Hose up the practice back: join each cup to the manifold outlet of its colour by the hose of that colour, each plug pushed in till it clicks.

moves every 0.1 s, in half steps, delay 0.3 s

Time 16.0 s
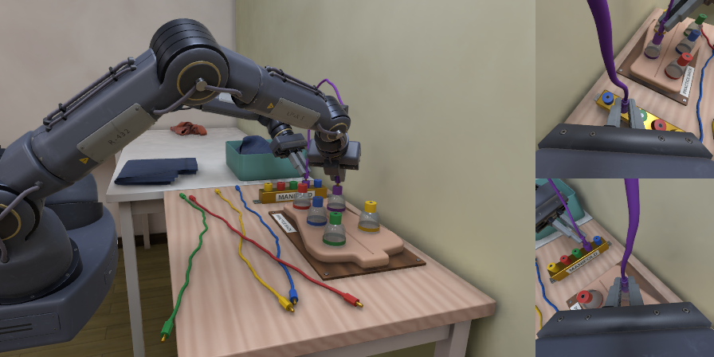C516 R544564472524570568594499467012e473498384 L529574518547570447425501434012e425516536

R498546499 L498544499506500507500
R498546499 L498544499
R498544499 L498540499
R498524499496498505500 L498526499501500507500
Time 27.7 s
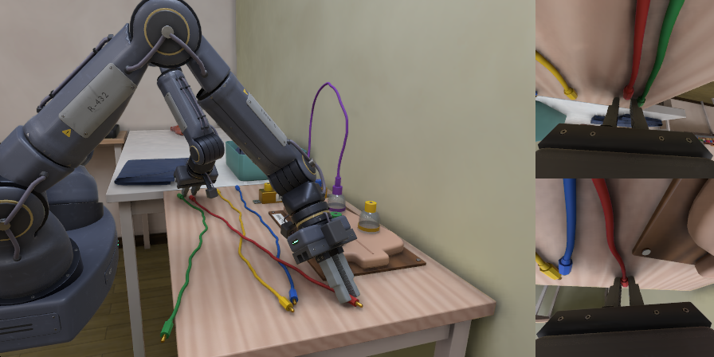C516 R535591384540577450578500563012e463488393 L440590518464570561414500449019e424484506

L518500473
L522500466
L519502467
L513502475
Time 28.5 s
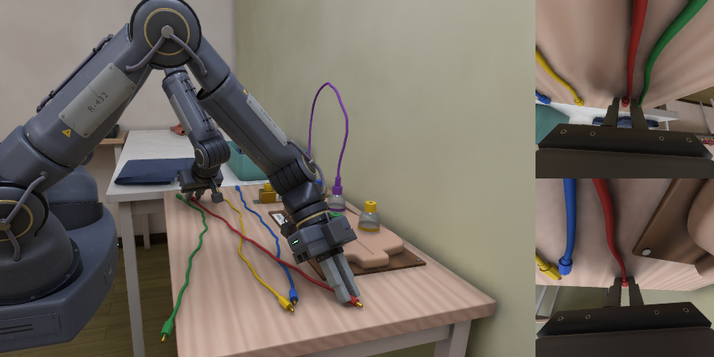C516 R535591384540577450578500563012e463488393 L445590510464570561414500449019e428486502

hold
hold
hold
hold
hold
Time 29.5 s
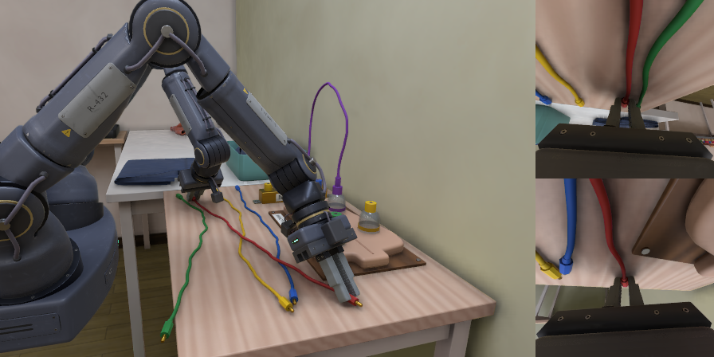C516 R535591384540577450578500562012e463488392 L446590510464571560414500449012e428486502

R499438513534518506500 L519438502471500483500
R502434514536518507500 L532434507471500483500
R503434517536518507500 L541434511471500483500
R505436518536516507500 L546436516471500483500
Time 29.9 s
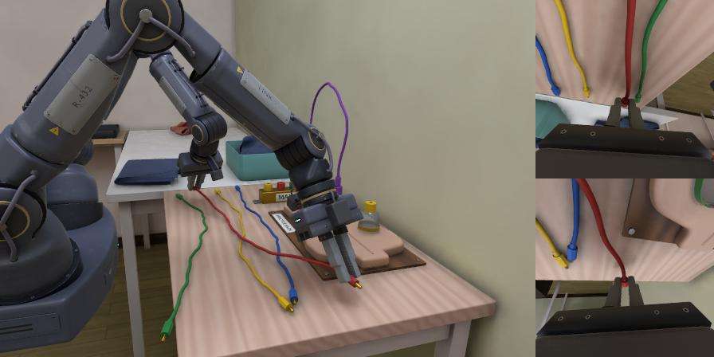C516 R535581386534586462583491554012e459483384 L447581509471583549414500449012e416479506

R505436519537516505500 L547436518469500482500
R505436518537518505500 L549436517469502482500
R505436518536518507500 L549438517471502483500
R506438520536518507500 L551438518471500481500
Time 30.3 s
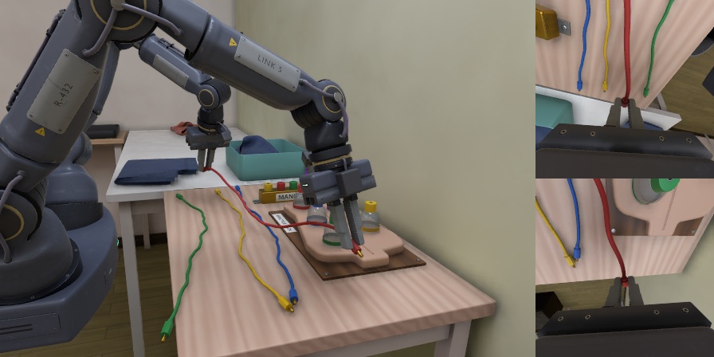C516 R536569389527594479589484542012e455480373 L455569511481593532414499449012e401474510

R504444521536518507500 L547446518471500483500
R503452523537518505500 L546454516469500482500
R499464526537516505500 L544468515469500482500
R497476531536516507500 L543480512471500483500
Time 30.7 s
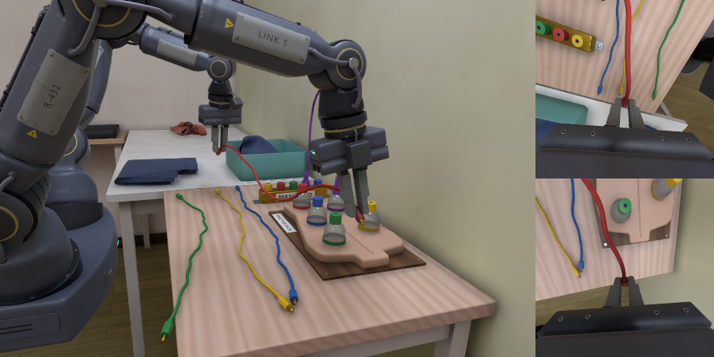C516 R538557393521598500594480526012e453479367 L465557515493599511413499450012e395473512

R495484537536518507500 L541490511471502483500
R496490540534518506500 L540496509471500481500
R495490537535518505500 L539498511469500480500
R494490539537518505500 L539498511469500482500
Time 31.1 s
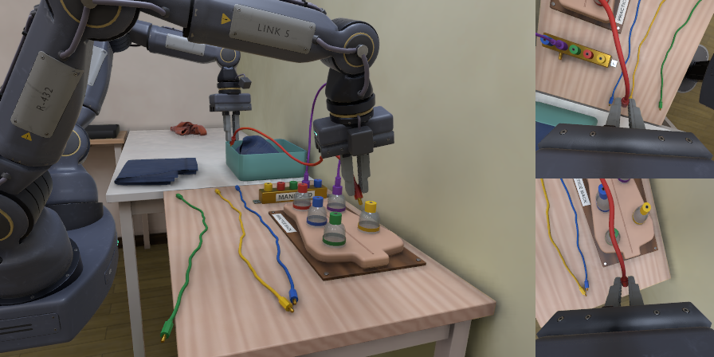C516 R538549398518596523597479508012e453479363 L474549518505599489413499451012e395475516

R495492537537518505500 L539498511469500482500
R494494539536516507500 L540498509471500483500
R493494541534516506500 L538500508472500483500
R489494550531514505500 L537504505474500484500
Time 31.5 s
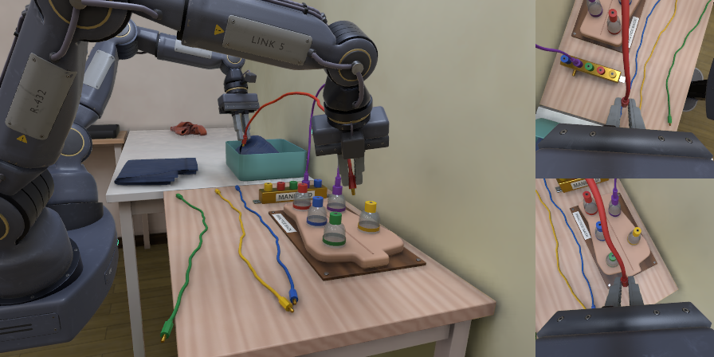C516 R537547407519586547598484489012e452480359 L484549520518592466413499451012e398479522

R483498563524512504500 L534508502480500487500
R477500582518508504500 L532512497484500491500e521536527
R473502595513506501500 L530514491490500493500
R470504603509504500500 L529518493493500495500
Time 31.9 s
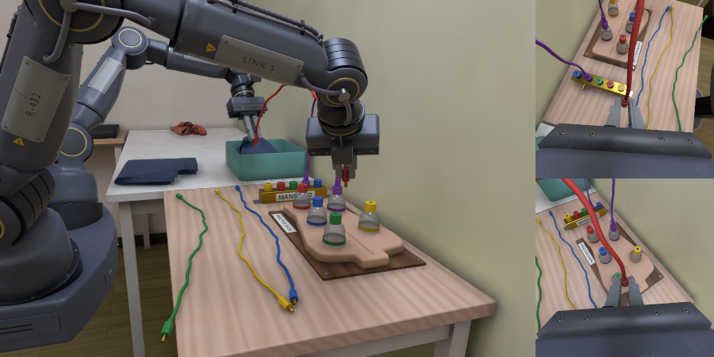C516 R536546417522575563597492475012e451480356 L492549522528581449413499451012e401486528

R468506606506502501500 L529520489495500496500
R468506608506502501500 L528520486495500496500
R468506606506502501500 L527520488495500496500
R468508606506504501500 L525522487495500498500
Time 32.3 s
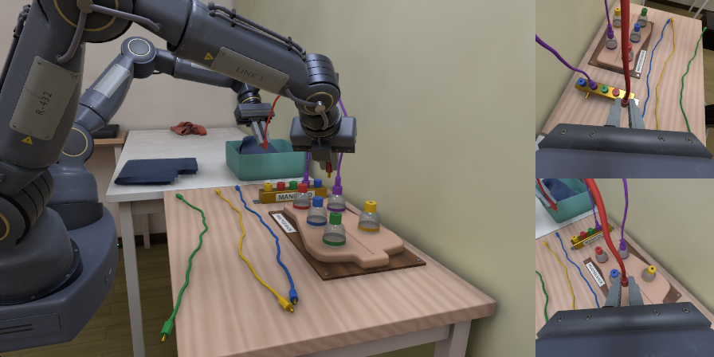C516 R531547437524569568596496471012e452480359 L499553521531576443412500452012e406492533

R472512603506504501500 L526526485495500498500
R477522592506502501500 L527532479495500496500
R484530576506502501500 L523538473495500496500
R489538554506502501500 L517542471
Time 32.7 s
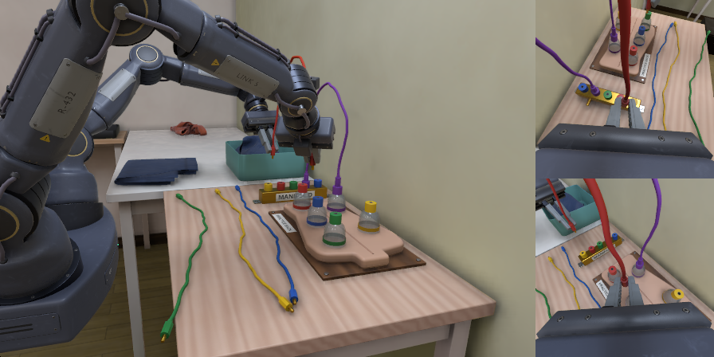C516 R525549459524567570595498469012e455480368 L505558518532573440412500452012e410497534

R495538537504502500500 L511540474498500499500
R499528517 L505528483
R499516508 L502516490499500497500
L498506495
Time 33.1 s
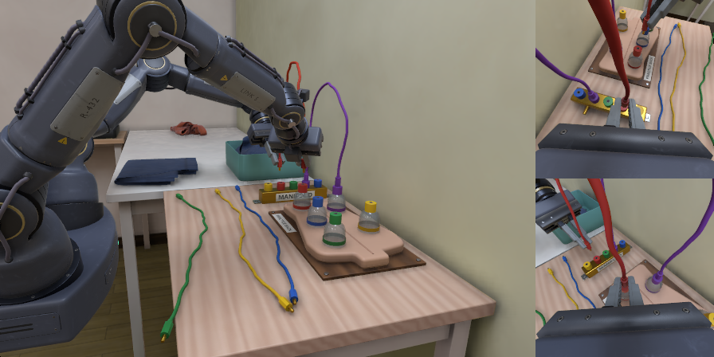C516 R522556473525564572595500468012e460483377 L509566513534571438412500452012e415501535

L498502499500500500500
L498498499
hold
hold
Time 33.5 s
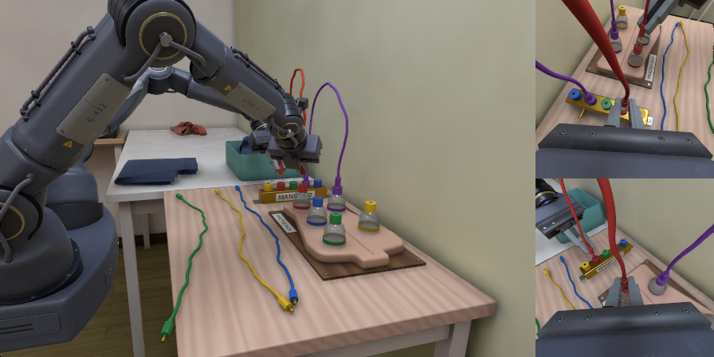C516 R522559475525564573594500467012e462486379 L510569512534570438412500452012e416503536

hold
hold
hold
hold
hold
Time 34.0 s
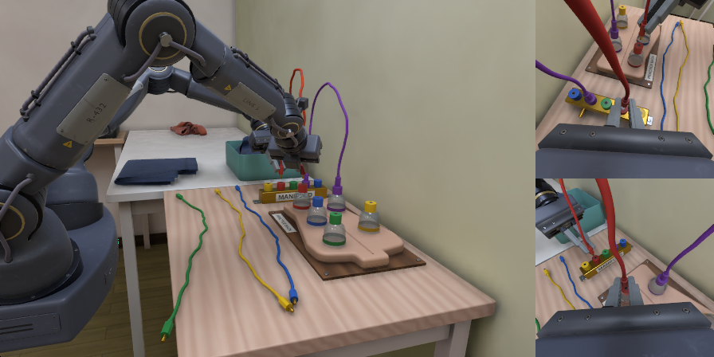C516 R522559475525564573594500467012e462486379 L510569512534571438412500452012e416503536

R498504499 L498502499
R498510499 L500508500
R498516499499500502500 L500514500
R500516500 L500518500
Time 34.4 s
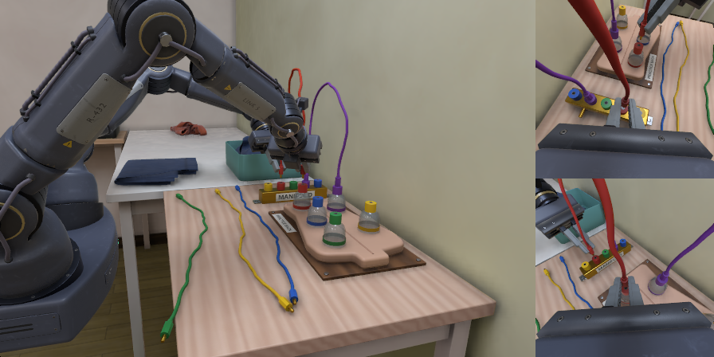C516 R523559475525564573594500467012e462486379 L510569512534571438412500452012e416503536

R500518500 L498518499
R499518497498500499500 L498518499
R497520497 L499520497502500501500
R497528497497500501500 L498526499504500502500
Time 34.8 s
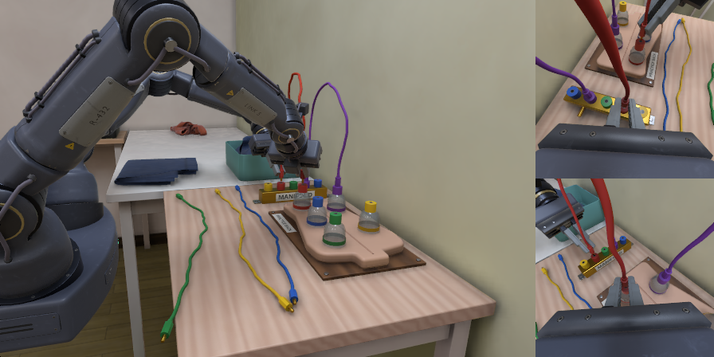C516 R523562476525564572594500467012e464487379 L510573512534570438412500452012e417505536

R499534497495500502500 L498534499
R499540497494500504500 L498538499505500504500
R499544497 L498542499
R499548497493500506500 L498546499506500507500
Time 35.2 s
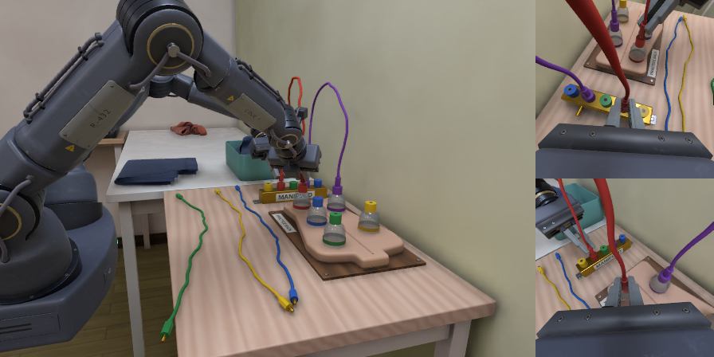C516 R523564476526564573594499467012e465488379 L510575512535570438412501452012e417506537

R499548497490500507500
R499544497 L498536499
R499524497494498504500 L498522499502500505500
R499510497497498503500 L498508499501500503500
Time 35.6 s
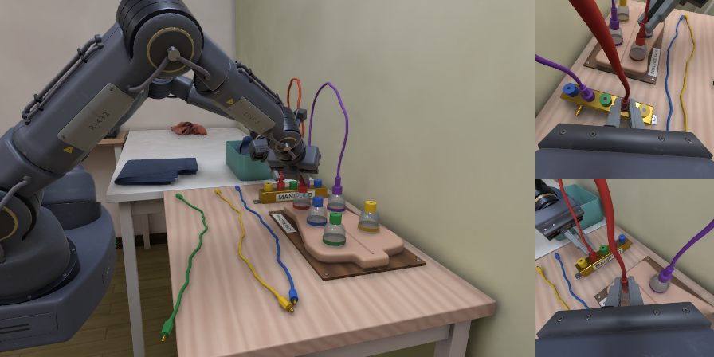C516 R523565476527563573594499467012e466490379 L510576512535570438413502452012e418507537

R499502497 L498500499501500503500
R499498497 L498496499
L498494499
R499496497
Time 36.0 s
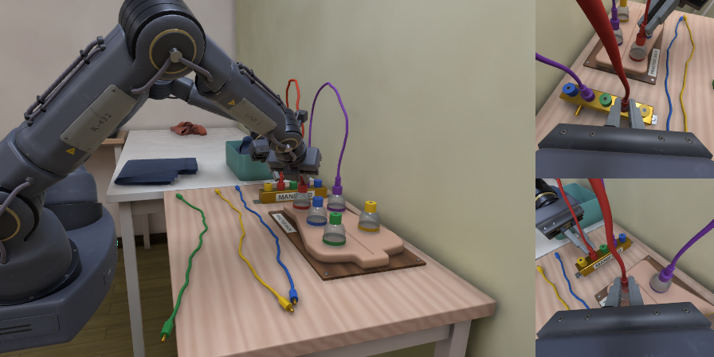C516 R523566476526563573594500467012e466490379 L510576512535570437412501452012e417507537

hold
hold
hold
hold
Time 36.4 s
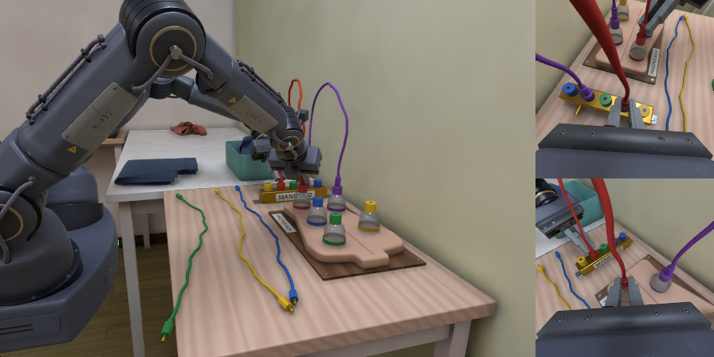C516 R523566476525565572595500467012e465489379 L510576512534571438412500452012e417507537

hold
R499498497
R499500497 L498498499
R499504497503500499510 L498502499500500500510
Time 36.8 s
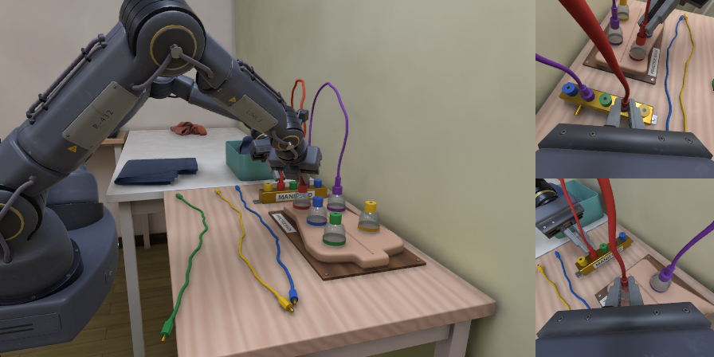C516 R523566476525565572595500467012e465489380 L510576512534571438412500452012e417507537

R499506497503500499508 L498504499500500500508
R499506497500502500500
hold
R496500500 L498500499
R496496498 L496496498
R496492498 L498492499
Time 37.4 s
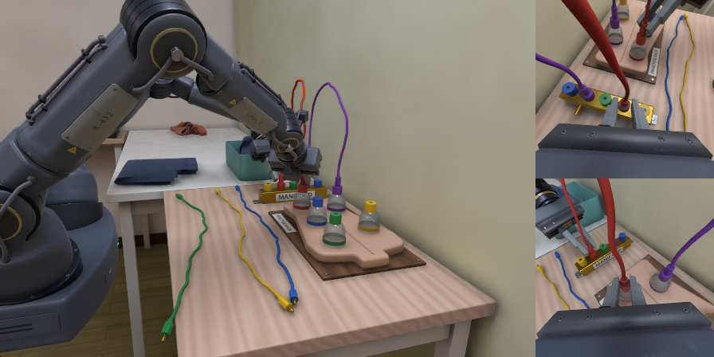C516 R523566475525564573594500467017e466489379 L510576512534571438412500452022e418507537

R496492494496498500500 L497492503504502502500
R495494487491498500500 L491494509507502503500
R492494474484496502500e474474524 L485494520515502505500
R488492464476496505503e465468530 L482494527523502508503
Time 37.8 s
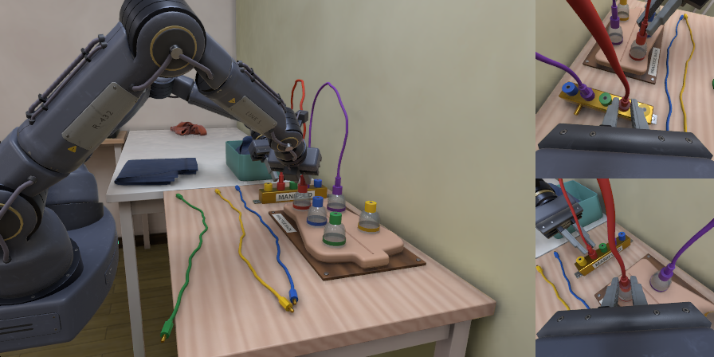C516 R523566475526565572594500467020e465489379 L510576512534571438412500452020e417507537

R485488450467494505500 L475494531530504511500
R486490437463494505500 L471492531531504514500
R487488424461494505500 L468490527535504515500
R491488417461494505500 L468490523535504515500
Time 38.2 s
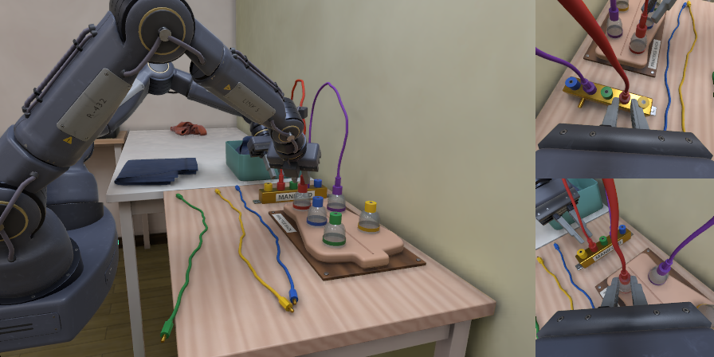C516 R521565471523572565595498469020e460484383 L508575516531578445412502453020e417503535

R493486412461494505500 L466490518536504514500
R492488409460494506500 L466490518536506514500
R492488414462494507500 L467488516534506513500
R493488412462494507500 L467488516535504515500
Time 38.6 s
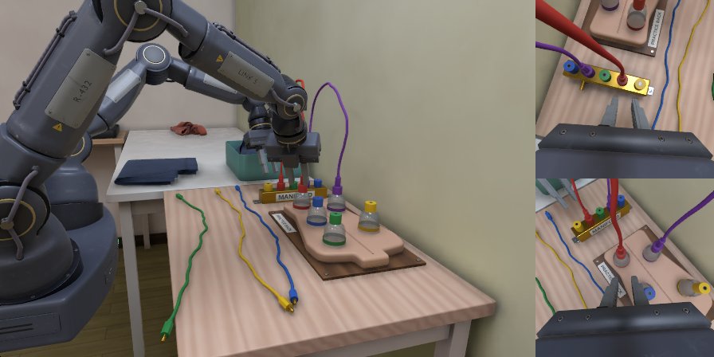C516 R519563459518586548596494473023e453478386 L503574522522589461410503456023e416495529

R492486409460492506500 L464488517535504515500
R492486409461492505500 L467486516535504515500
R490494413461492505500 L467490516536504514500
R490504413460494506500 L467494511536504514500
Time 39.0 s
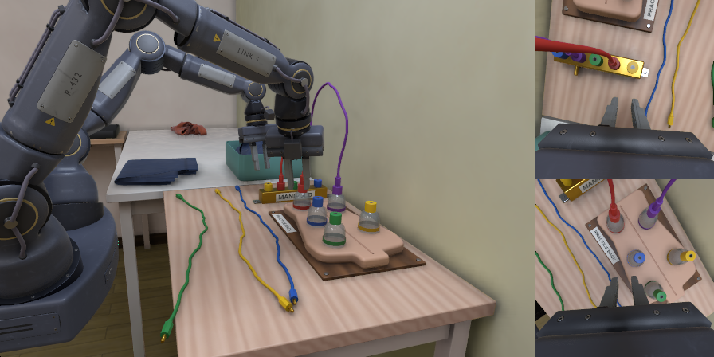C516 R517560439512597520598492480023e449476386 L495572526511598486408505460023e415488522

R489516416460494506500 L468500508535504515500
R490526419460494506500 L470502504535504515500
R488534423461492505500 L469506501533504515500
R488540423461492505500e510510533 L469508501536504514500
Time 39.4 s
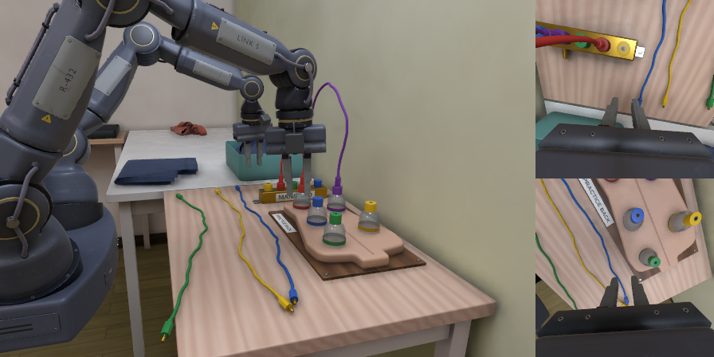C516 R516559421507600494599492488023e447475387 L489570529502599511407505464023e415483515

R488540423461494505500 L469508501536506514500
R488538427460494506500 L471510500535506515500
R491538437461494505500 L475514502533504515500
R492542448461494505500 L479522502533504515500
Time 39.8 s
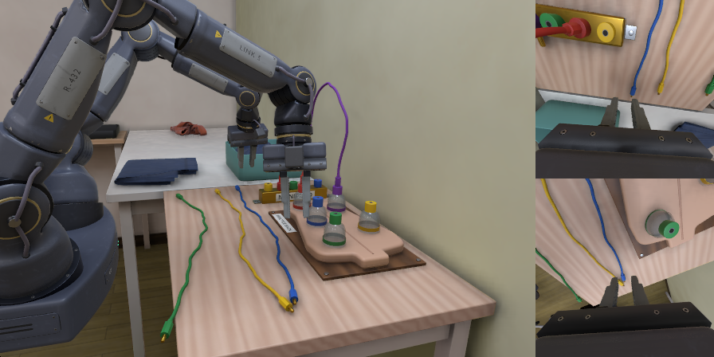C516 R514566405504594467600493495023e449476391 L483571530492594534405504468023e417481509

R495538467465494504500 L488524503532504512500
R494534478470494504500 L492528503528504510500
R498522490479496504500 L495522502518502508500
R498514495488498503500 L495514502511500505500
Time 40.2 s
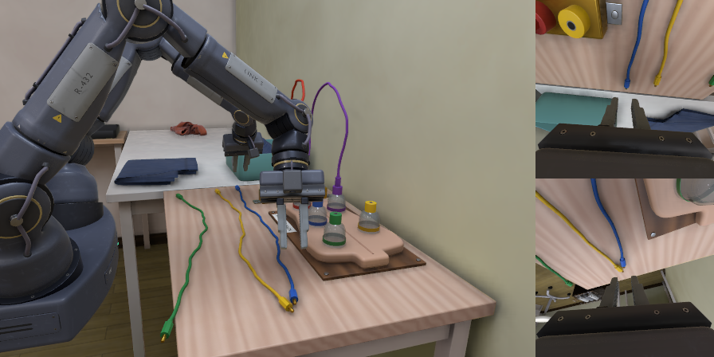C516 R512574392503582443600497500023e452480399 L478574531485582556404502472023e422481502

R498506499 L498506499505500502500
R498502499498500499500
hold
hold
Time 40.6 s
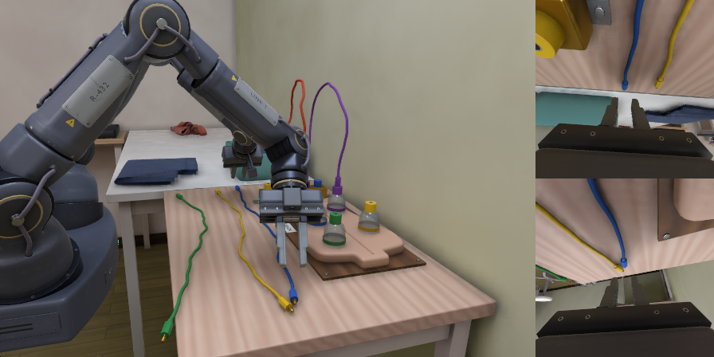C516 R512579389502571430600500504023e455486407 L477579532482571568403500474023e429485497

R499506497500498500496 L498506504
R498516495 L497514507
R500530491500498500500 L496530514
R500538489500498500500 L495538515
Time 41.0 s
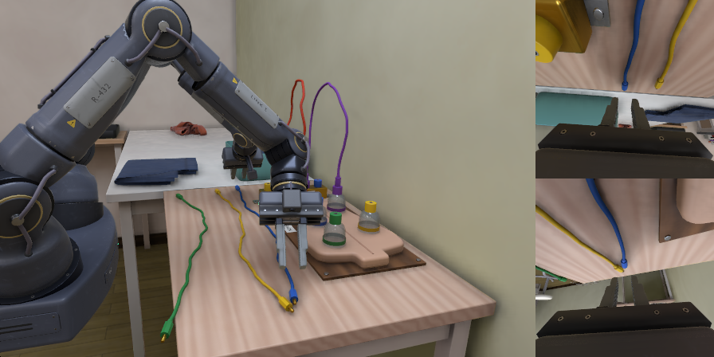C516 R512580389503571429600500504023e456486408 L477580532482571568403500474023e430485497

R499540487 L495542517
R499532488 L496534514
R498522490 L496524509
R499512493 L497512503
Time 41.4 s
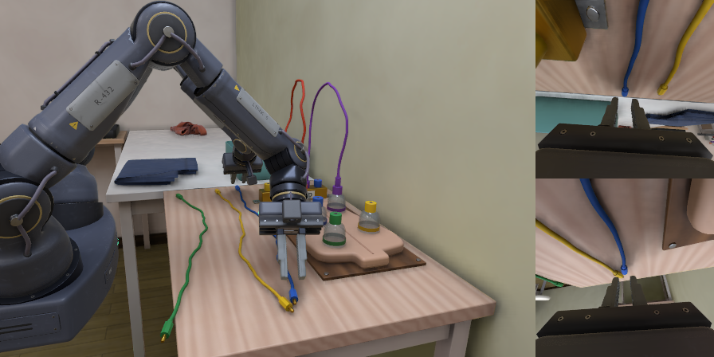C516 R512585388503571429600500505019e458489409 L477585534482571568403500474023e432488498

R499504497 L497504501
hold
hold
R498500499500498500481 L498502499500500500477
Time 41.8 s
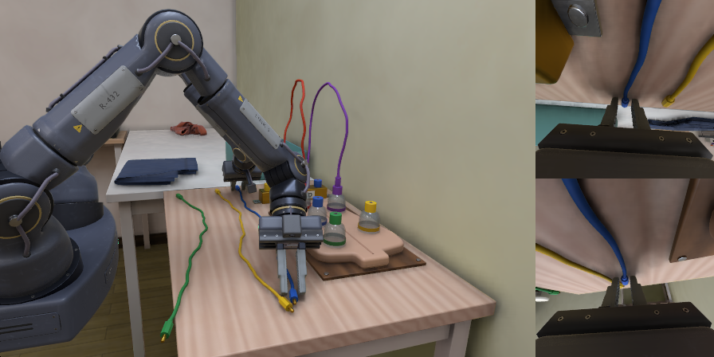C516 R512590386504571429600500505019e460491409 L476591536482571568403500474023e435491499

hold
R498498499
hold
hold
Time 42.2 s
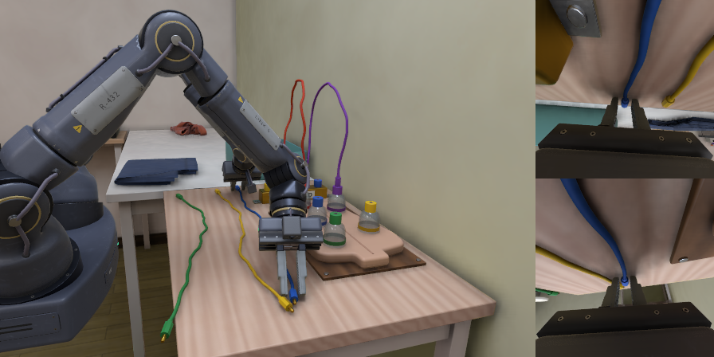C516 R512591386504571429600500506018e460491410 L476591536481570568403500474023e435491499

hold
hold
hold
R499492502504502500500 L500494500497498497500
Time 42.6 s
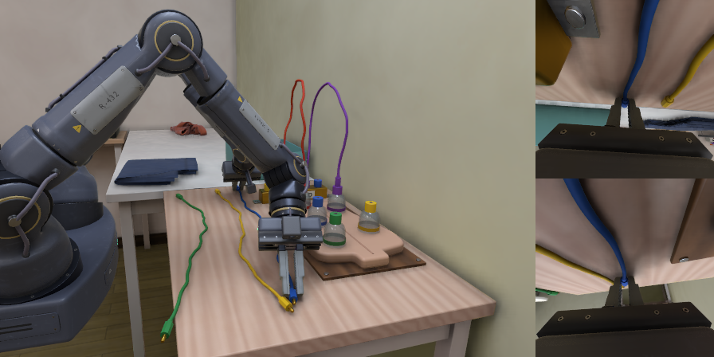C516 R512591386504571429600500506011e460491410 L476591536481570569403500474011e435491499

R499482502510502498500 L501484498492498494500
R498466504517504497500 L502466496485496489500
R499454506524504495500 L502454495480494487500
R504440511532506497500 L511440496472490483500
R509432515537508496500 L521432498469490482500
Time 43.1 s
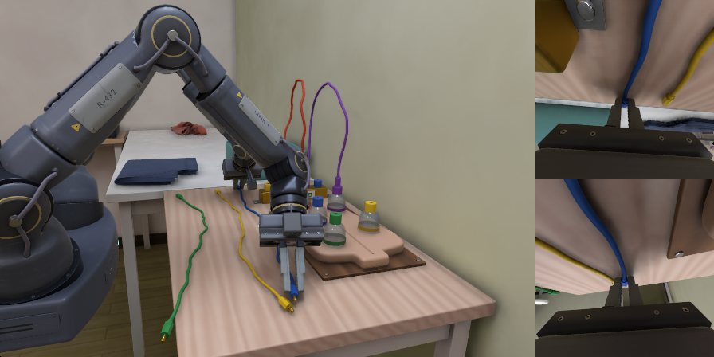C516 R512589386504573431600500505011e459489408 L477589536482572567404501473011e433490500

R513428519537508495500 L531426503467490481500
R518426523537508495500 L540424504468490479500
R519428526537508495500 L545428507468490479500
R523426528539508495500 L547426508468490479500
